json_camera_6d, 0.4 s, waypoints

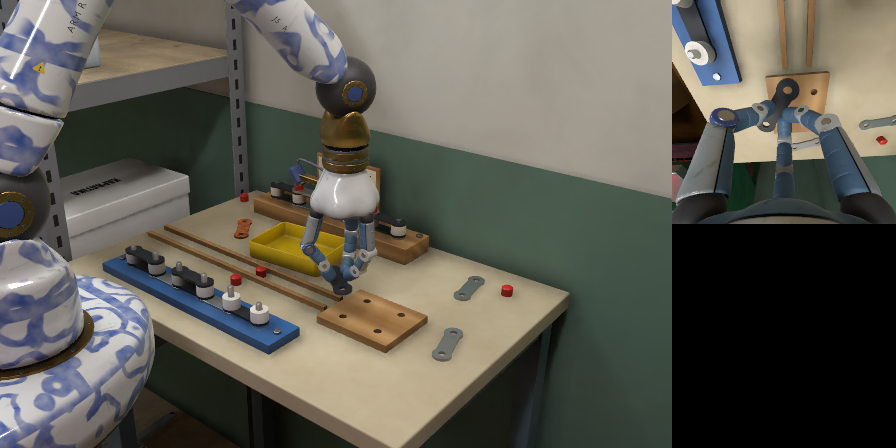R 12 62 990, 0 91 41, 96 -11 25, 6, tips 0 -20 147, 4 4 145, -6 5 145. Base. Camera 536, 0 -92 -40
{"arm": {"position": [0.012, 0.062, 0.990], "rotation": [-0.277, -0.392, 0.877, 0.961, -0.110, 0.254], "gripper": 0.006, "thumb": [0.000, -0.020, 0.147], "index": [0.004, 0.004, 0.145], "middle": [-0.006, 0.005, 0.145]}, "base": [0.000, 0.000, 0.000]}

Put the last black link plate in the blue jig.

{"arm": {"position": [-0.069, 0.052, 0.982], "rotation": [-0.660, -0.310, 0.684, 0.751, -0.250, 0.611], "gripper": 0.005, "thumb": [0.000, -0.001, 0.138], "index": [-0.014, -0.008, 0.131], "middle": [0.012, -0.007, 0.131]}, "base": [0.000, 0.000, 0.000]}
